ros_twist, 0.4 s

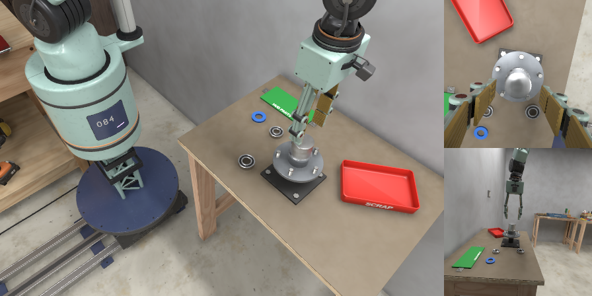R 675 314 222, 0 0 -100, 4 -100 0, 78. Base. Camera 947 -194 805, -48 40 -78, 65 76 0

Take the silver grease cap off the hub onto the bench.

twist: {linear: {x: -0.002, y: 0.000, z: -0.128}, angular: {x: 0.00, y: 0.00, z: 0.02}}
gripper: {position: 0.078}
cmd_vel: {linear: {x: 0.000, y: 0.000}, angular: {z: 0.000}}
